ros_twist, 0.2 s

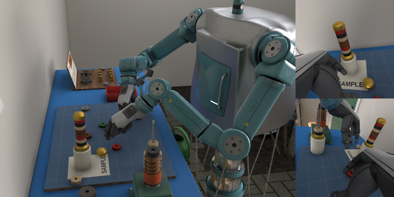R 411 -68 94, -24 34 -91, 81 59 1, 31, tips 15 15 124, 15 79 125, 6 44 74. L 514 35 116, 13 -40 -91, -95 -32 0, 31, tips 15 -15 124, 16 -78 125, 6 -43 74. Base. Camera 784 953 696, -35 -84 -42, -93 38 1

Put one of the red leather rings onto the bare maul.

right_twist: {linear: {x: -0.064, y: -0.215, z: -0.035}, angular: {x: 0.00, y: 0.00, z: 0.00}}
right_gripper: {position: 0.031}
right_thumb: {thumb_x: 0.000, thumb_y: 0.000, thumb_z: 0.000}
right_index: {index_x: 0.000, index_y: 0.000, index_z: 0.000}
right_middle: {middle_x: 0.000, middle_y: 0.000, middle_z: 0.000}
left_twist: {linear: {x: -0.061, y: -0.123, z: -0.149}, angular: {x: 0.01, y: -0.01, z: 0.33}}
left_gripper: {position: 0.031}
left_thumb: {thumb_x: 0.000, thumb_y: 0.000, thumb_z: 0.000}
left_index: {index_x: 0.000, index_y: 0.000, index_z: 0.000}
left_middle: {middle_x: 0.000, middle_y: 0.000, middle_z: 0.000}
cmd_vel: {linear: {x: 0.000, y: 0.000}, angular: {z: 0.00}}
